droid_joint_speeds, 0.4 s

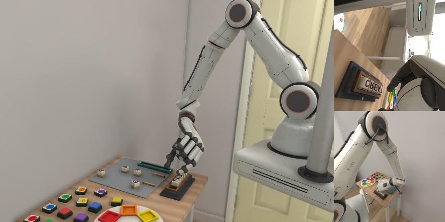R joints -9 35 121 -106 -84 -15, 377 252 878, 8 73 -68, -99 11 0, 26, tips 22 34 177, 21 100 178, 9 62 105, -14 57 93, -30 55 84. Torso joints 577. Base. Camera -256 968 1326, 67 -70 -24, -71 -70 6

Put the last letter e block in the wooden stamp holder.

[-0.05, -0.15, 0.33, 0.55, 0.40, -0.14, 0.81, 0.000, 0.000, 0.000, 0.000, 0.000, 0.000, 0.000, 0.000, 0.000, 0.000, 0.000, 0.000, 0.000, 0.000, 0.000, 0.000, 0.000, 0.000, 0.000]
